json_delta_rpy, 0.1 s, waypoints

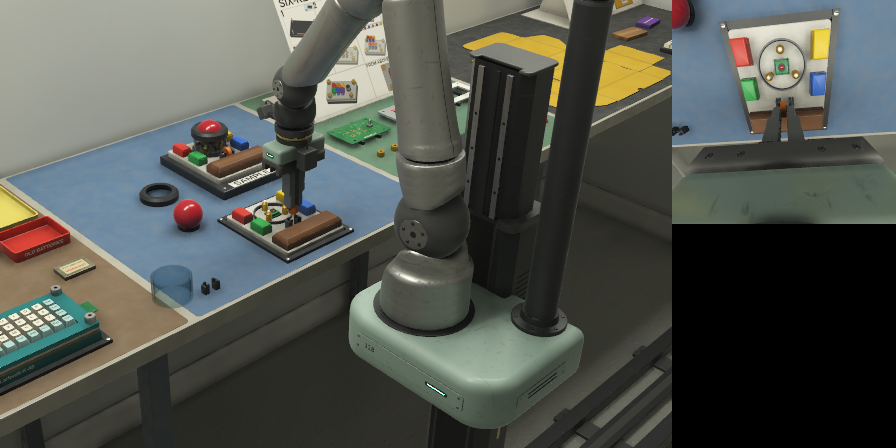R 22 -337 69, 1 0 -100, -100 0 -1, 8. Base. Camera 1028 763 883, -62 -61 -50, -71 70 3

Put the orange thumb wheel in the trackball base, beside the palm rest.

{"arm": {"position": {"x": -0.8, "y": -0.3, "z": -2.9}, "rotation": {"roll": 0.0, "pitch": 0.2, "yaw": 0.8}, "grip": 0.06}, "base": {"forward": -0.6, "left": 0.0, "turn_left": 0.0}}
